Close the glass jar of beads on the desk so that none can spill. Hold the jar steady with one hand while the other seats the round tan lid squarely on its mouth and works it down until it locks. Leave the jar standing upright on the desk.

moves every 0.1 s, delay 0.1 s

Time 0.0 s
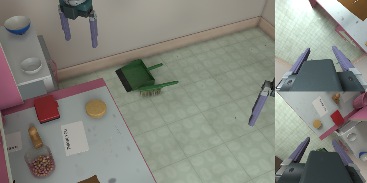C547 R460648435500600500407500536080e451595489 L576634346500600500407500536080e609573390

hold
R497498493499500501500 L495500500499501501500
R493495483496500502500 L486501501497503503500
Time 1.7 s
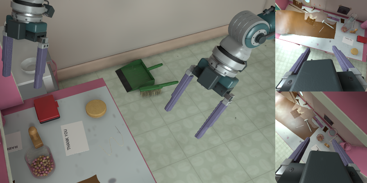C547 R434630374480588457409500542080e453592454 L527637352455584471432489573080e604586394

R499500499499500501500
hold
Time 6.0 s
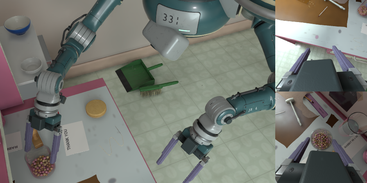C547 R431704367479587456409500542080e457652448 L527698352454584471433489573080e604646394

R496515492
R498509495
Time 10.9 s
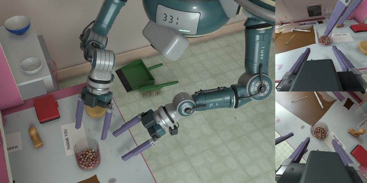C547 R468694387482591463410500544080e465664457 L489703378419550470465500594080e591665410

R498502556511503495500e474492530 L489505504
R497502557511502495500e469485532 L490503500
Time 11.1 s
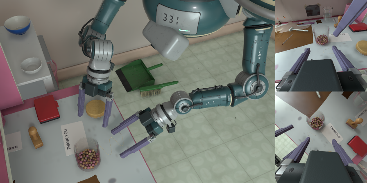C547 R468694398485594470411501546080e462664462 L487704381419550470465500594080e589667412

R498503557511502495500e469480534 L493501498
R498504552511503495500e471475532 L495501499
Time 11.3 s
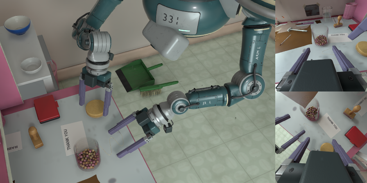C547 R468694410488597477412500547080e456661470 L485705381419550470465500594080e587667412

R499509538509502496500e478477525 L497500499
R499514522506501497500e486483517
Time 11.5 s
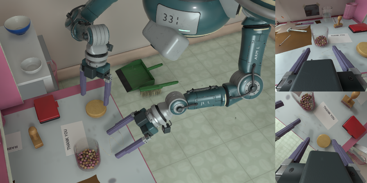C547 R467695421491598484413500549080e450656477 L484705381419550470465500594080e586667412

R500513510e492490509 L500500499
R500509503e495495504 L499500499
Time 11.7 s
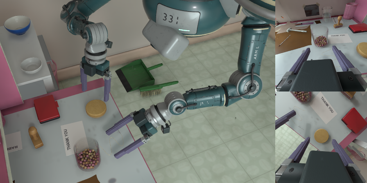C547 R467697426493599488413500549080e447652481 L484705381419550470465500594080e586666412

hold
R499501499
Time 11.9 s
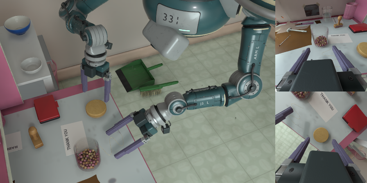C547 R467700427493599489413500550080e446651481 L483705380419550470465500594080e585667412

hold
hold
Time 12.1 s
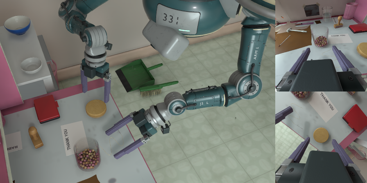C547 R467700426493599489413500550080e446651481 L483705380419550470465500594080e585667412

hold
R500509499 L489502496
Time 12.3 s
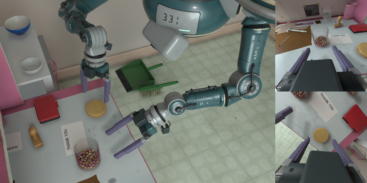C547 R467700426493599489413500550080e446651481 L483705380419550470465500594080e585667412

R499518499 L478503491
R498522499 L472503488
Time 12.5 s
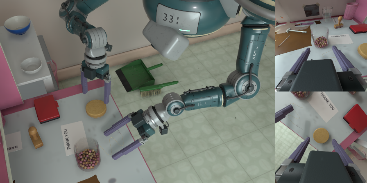C547 R467702426493599489413500550080e446651481 L480706379419550470465500594080e583666411

R498521498 L473503489
R499519498 L475503490
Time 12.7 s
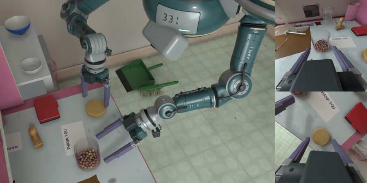C547 R467707426493599489413499550080e447652482 L474706377419550470465500594080e577665410

R499516498 L477503491
R499514498 L480503493
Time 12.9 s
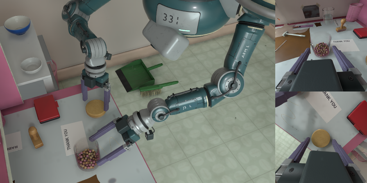C547 R466711426493599489413500550080e448654483 L469707375419550470465500594080e570662409

R499512499 L484502494
R500507500 L491501496
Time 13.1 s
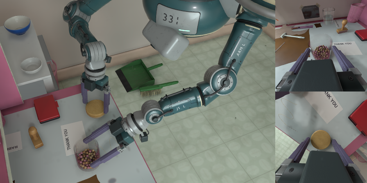C547 R466714425493599489413500550080e449654483 L465708373419550470465500594080e564660409

hold
hold
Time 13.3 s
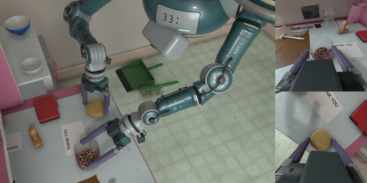C547 R466715425493599489413499550080e449655483 L463708373419550470465500594080e561658409

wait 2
R500500500500500500460 L500500500500500500460
R500500500500500500460 L500500500500500500460
R500500500500500500460 L500500500500500500460
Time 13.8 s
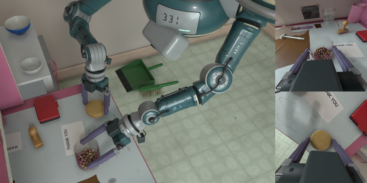C547 R466715425493599489413500550080e449655483 L464708373419550470465500594080e561658409

R500500500500500500460
R500500500500500500490 L500500500500500500490
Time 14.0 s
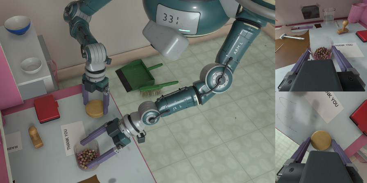C547 R466715425493599489413500550073e449655483 L464708373419550470465500594073e561658409

R500500500500500500490 L500500500500500500490
R500500500500500500490 L500500500500500500490
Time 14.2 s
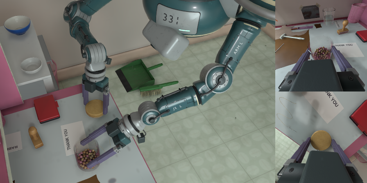C547 R466715425493599489413500550073e449655483 L464708373419550470465500594073e561658409

hold
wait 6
R500488498
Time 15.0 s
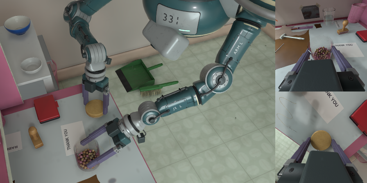C547 R466715425493599489413500550073e449655483 L464708373419550470465500594073e561658409

R500475496
R499461493
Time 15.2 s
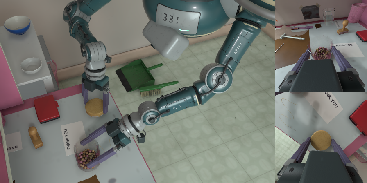C547 R466711425493599489413500550073e449654483 L464708373419550470465500594073e561658409

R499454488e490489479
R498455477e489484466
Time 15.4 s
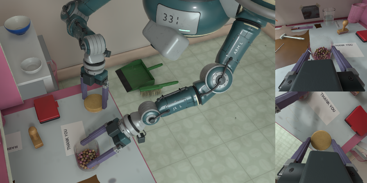C547 R466703423493599489413500550073e448653481 L464708373419550470465500594073e561658409

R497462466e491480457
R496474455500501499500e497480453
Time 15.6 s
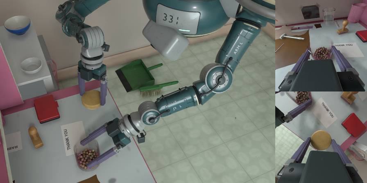C547 R465694417493599489413499550073e445650474 L464708373419550470465500594073e561658409

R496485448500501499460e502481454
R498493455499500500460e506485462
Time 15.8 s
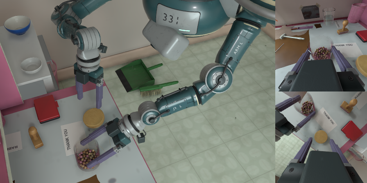C547 R464689407494599490414500550063e444646464 L464708373419550470465500594073e561658409

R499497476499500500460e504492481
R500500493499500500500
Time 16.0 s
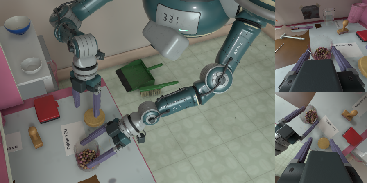C547 R464688399494599490414500550063e445642455 L464708373419550470465500594073e561658409

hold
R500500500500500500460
